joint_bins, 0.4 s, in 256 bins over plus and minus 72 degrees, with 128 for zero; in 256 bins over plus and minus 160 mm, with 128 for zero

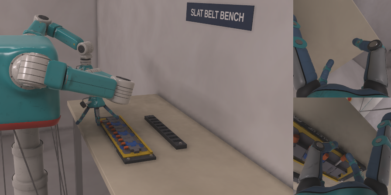R joints 75 8 -78 99 69 -95 19, 310 46 32, 7 -7 -100, 9 99 -6, 28, tips 0 -21 123, 92 0 113, 0 21 123, -93 0 112. L joints 77 99 -89 130 -89 68 -132, 325 399 106, 1 0 -100, -100 -1 -1, 62, tips 0 37 123, 97 0 108, 0 -38 123, -96 0 108. Torso joints 471. Base. Camera 8 -1377 586, 34 90 -29, 94 -35 3

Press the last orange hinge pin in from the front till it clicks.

129 129 130 119 129 130 119 57 128 128 128 128 128 128 128 128 128 128 128 128 128 127 128 127 128 128 128 125 128 128 128 128 128 128 128 128 128 128 128 128 128 128 128 128
